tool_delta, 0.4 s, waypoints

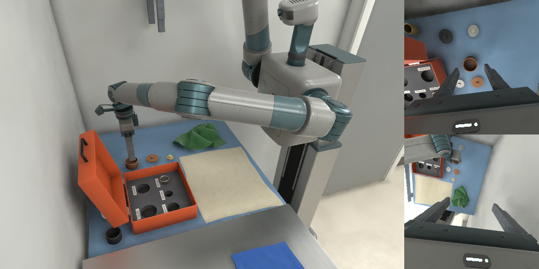R -169 235 1069, 0 100 0, -39 0 92, 128. L -276 674 849, 0 100 0, -32 0 95, 76. Base. Camera 749, 1 57 82, 100 -2 0

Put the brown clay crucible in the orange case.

R500500500 L503498511500500500496 B500500500
